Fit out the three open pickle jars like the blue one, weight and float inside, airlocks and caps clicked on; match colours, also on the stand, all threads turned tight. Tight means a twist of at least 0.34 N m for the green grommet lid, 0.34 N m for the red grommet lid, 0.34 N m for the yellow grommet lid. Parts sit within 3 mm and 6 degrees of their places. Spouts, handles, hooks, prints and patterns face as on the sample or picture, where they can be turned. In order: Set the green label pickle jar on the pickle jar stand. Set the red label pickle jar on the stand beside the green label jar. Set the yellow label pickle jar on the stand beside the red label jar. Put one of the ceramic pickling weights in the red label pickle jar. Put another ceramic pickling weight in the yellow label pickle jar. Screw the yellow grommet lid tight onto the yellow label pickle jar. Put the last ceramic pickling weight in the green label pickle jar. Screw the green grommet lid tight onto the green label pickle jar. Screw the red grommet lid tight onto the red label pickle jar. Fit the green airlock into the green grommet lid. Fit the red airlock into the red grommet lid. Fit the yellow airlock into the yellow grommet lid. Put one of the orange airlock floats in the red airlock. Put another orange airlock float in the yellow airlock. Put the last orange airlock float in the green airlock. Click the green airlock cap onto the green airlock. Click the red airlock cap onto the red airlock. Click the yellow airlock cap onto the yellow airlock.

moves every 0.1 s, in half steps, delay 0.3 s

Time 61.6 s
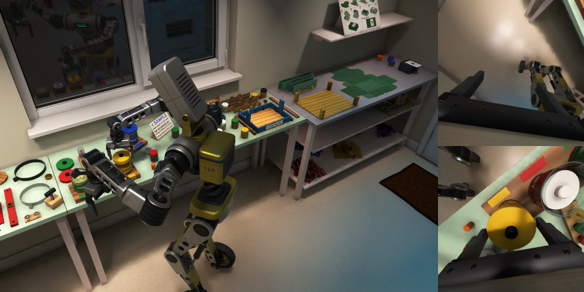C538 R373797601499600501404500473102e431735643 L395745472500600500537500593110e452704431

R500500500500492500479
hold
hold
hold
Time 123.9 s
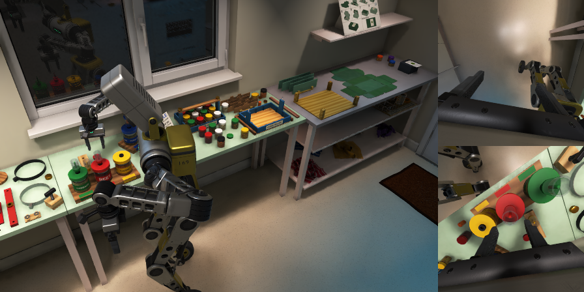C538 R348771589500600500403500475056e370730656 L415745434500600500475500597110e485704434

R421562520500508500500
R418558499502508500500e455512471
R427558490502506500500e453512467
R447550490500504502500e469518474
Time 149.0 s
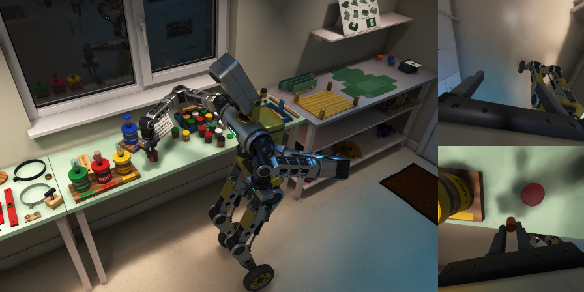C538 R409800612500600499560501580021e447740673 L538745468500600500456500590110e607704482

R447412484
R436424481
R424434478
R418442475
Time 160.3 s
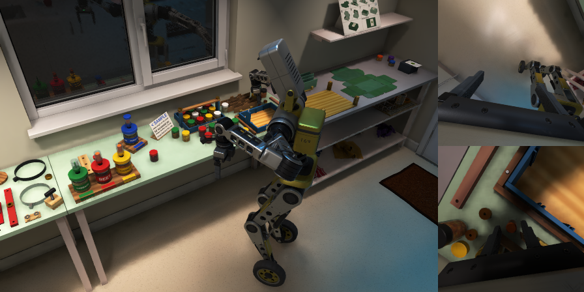C538 R575818785525597497485500401042e598745728 L506745524500600500537500593110e564704482

R502492498
R503478494
R507458491
R510438483
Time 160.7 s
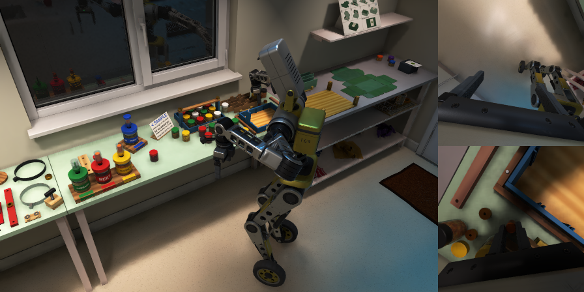C538 R575818785525597497485500401021e598745728 L506745524500600500537500593110e564704482

R513418477
R511402473498498500500
R509394473498496500500
R505394474500496500500
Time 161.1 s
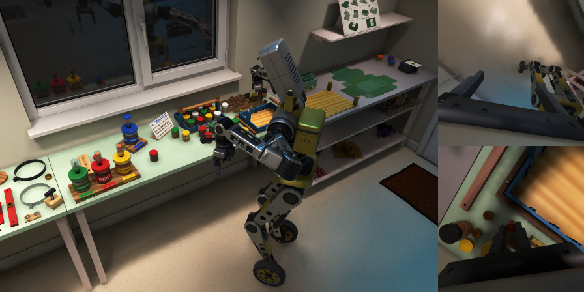C538 R577807782525597497485501401021e606740729 L506745524500600500537500593110e564704482

R501394476500494498500
R494392479498490498500
R486406484498490500500
R481434492500490500500
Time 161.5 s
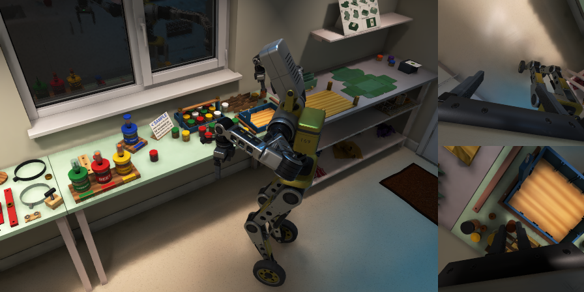C538 R579785777525597498488501401021e617733729 L507745524500600500537500593110e564704482

R478452498500490500500e477480504 Le500500500
R478458500498490500500e480466502 Le500500500
R472454501500488500500e476460499
R446450512500478500500e441462502
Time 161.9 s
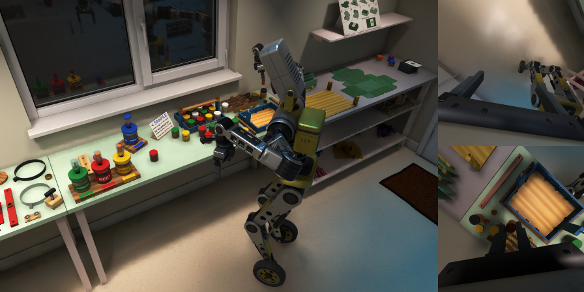C538 R575767774525597500495501400021e616730729 L507745524500600500537500593110e564704482

R419452523500470500500e408462498
R402466528500464500500
R398480527502464500500
R403488520502464500500
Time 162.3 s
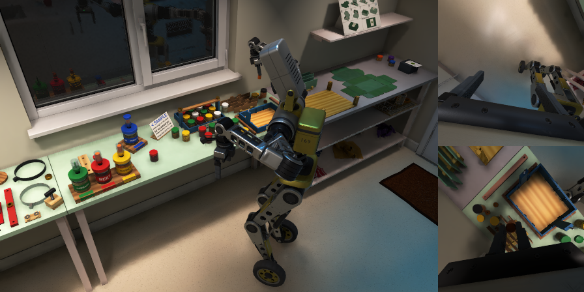C538 R566757776525597502508500400021e609722730 L507745524500600500537500593110e564704482

R409490508502464500500
R415488491502462500500
R420488475502462500500
R431488454500464500500
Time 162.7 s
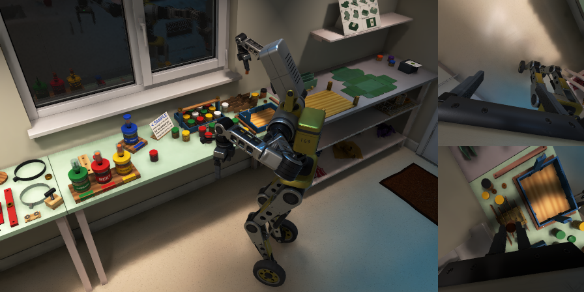C538 R546752780524597508534500406021e584716725 L506745524500600500537500593110e564704482

R438488437500464500500
R448488420500464500500
R453490410498466502500
R461500417498468502500
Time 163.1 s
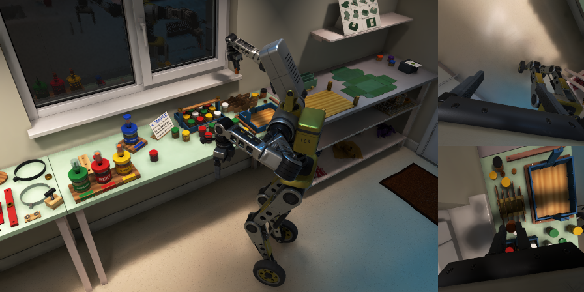C538 R529749773521597516559501419021e571714720 L506745524500600500537500593110e564704482

R467510434498470500500
R478518457498476500500
R488520479498486500500
R497514494500494500500
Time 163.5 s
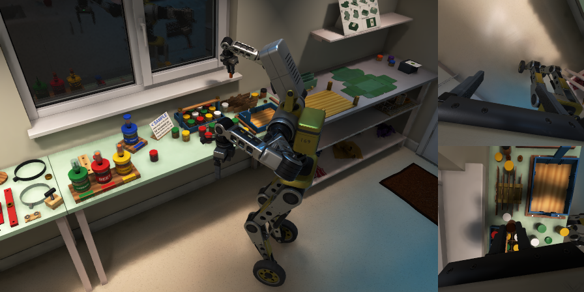C538 R520748756515597520577501437021e577714723 L506745524500600500537500593110e564704482

R500504498500498500500
R502500500
hold
hold
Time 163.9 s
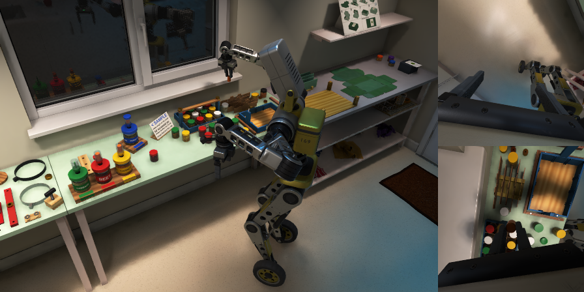C538 R517751751514597521583501444021e578716723 L506745524500600500537500593110e564704482

B503500504
B508500512
B515500522
R496502500 B522501532
B528501541
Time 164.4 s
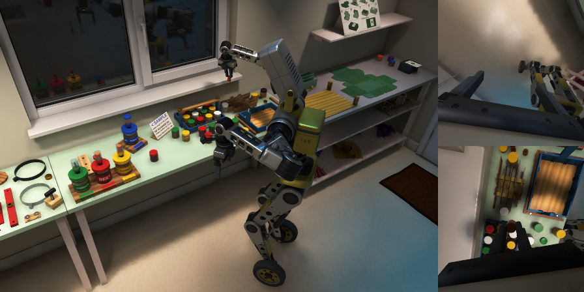C538 R517751751514597521583501445021e577716724 L507745524500600500537500593110e564704482

R496500498 L500502498 B533501549
B538502556
R498500500 B542503563
B546503569
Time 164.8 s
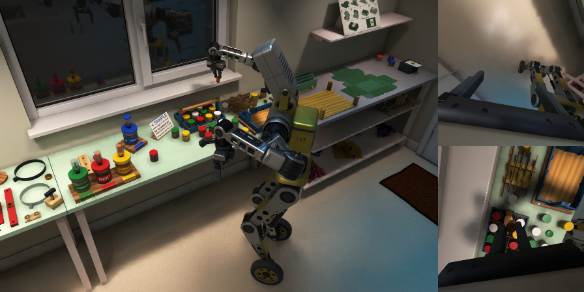C538 R495751746512597522588501452021e558716724 L505745519500600500529500596110e566704483

R496500498 B550503573
B553504577
L500500498 B554504580
B554504582
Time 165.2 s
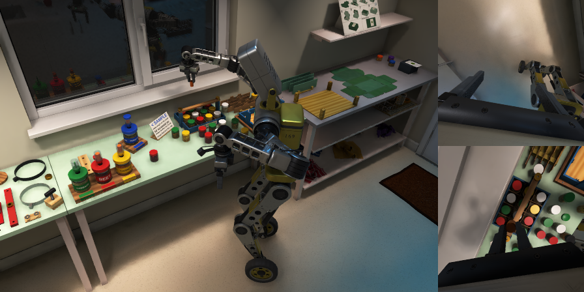C538 R452751730507597524595500469021e518716720 L505745509500600500510500599110e572704484

B555504582
B555504581
B553504578
B551504575
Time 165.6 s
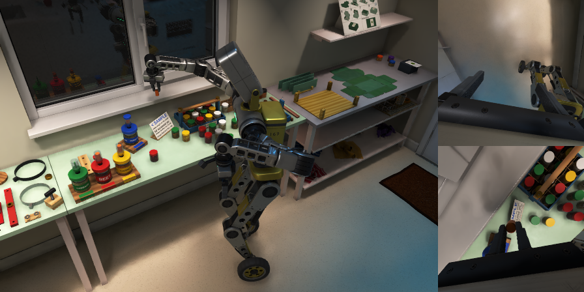C538 R403751698502597525600500493021e469716704 L507745495500600500487500599110e577704488

B548503572
L500500500 B545503567
B541502560
L500500500 B536502553
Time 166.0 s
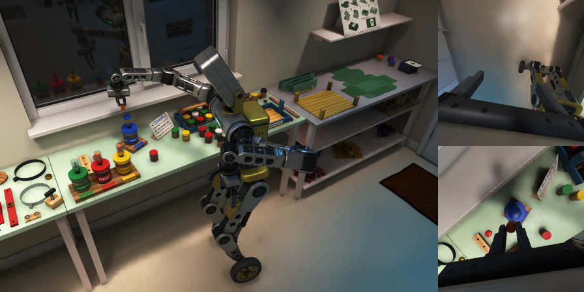C538 R363751656496597525599500516021e426716677 L511745483500600500464500593110e582704492

R502500502 B530501545
B525501537
B519501528
R502500502 B512500519
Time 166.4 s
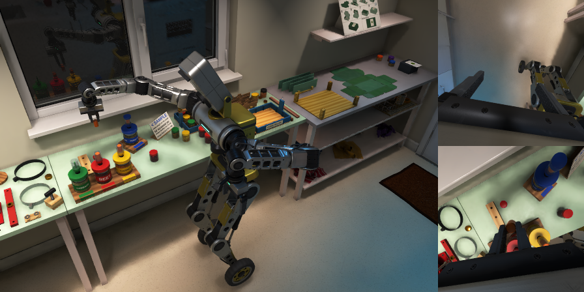C538 R339751617491597524594500534021e397716649 L517745474500600500447500585110e584704496

R502498504 L500500500 B506500509
R501498506
hold
L498500500
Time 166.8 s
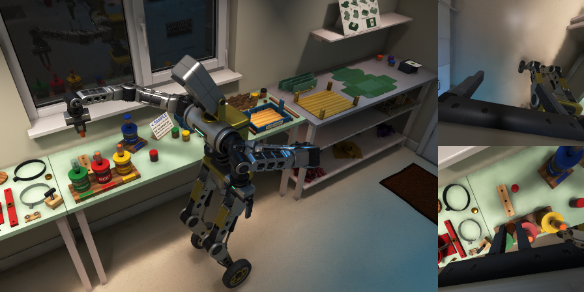C538 R330752596489597523591500543021e386716634 L520745470500600500440500580110e585704499

hold
hold
hold
R499502490500496500500
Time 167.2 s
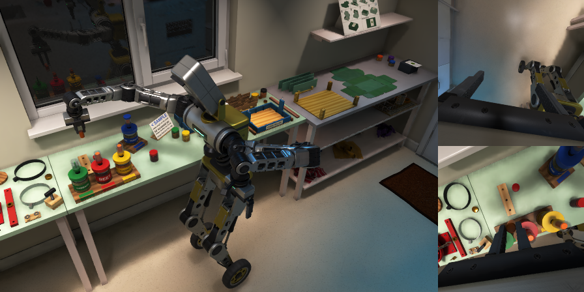C538 R330751596489597523590500543021e385716634 L520745471500600500439500579110e585704498

R497506475500492500500
R491510455500484500500
R487516436500476500500
R485520418500470500500
